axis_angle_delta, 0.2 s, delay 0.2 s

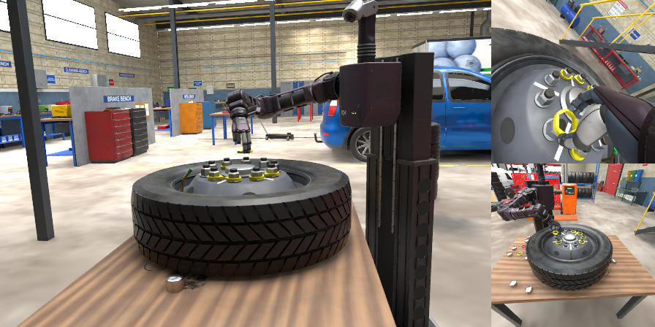R 490 -97 273, 0 0 -100, 24 97 0, 37, tips 13 12 104, 20 62 105, 6 62 105, -8 35 48, -18 34 44. Base. Camera 984 1214 463, -35 -92 -17, -93 36 -3

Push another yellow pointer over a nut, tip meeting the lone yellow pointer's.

position: 0.1 0.2 -0.6; rotation: 0.88 -0.43 -0.19 0.2; gripper: 2.3; thumb: 0.0 0.8 -0.1; index: 0.0 -0.4 -0.1; middle: 0.0 -0.4 -0.1; ring: 0.0 0.0 0.1; little: 0.0 0.0 0.0
base: 0.0 0.0 0.0
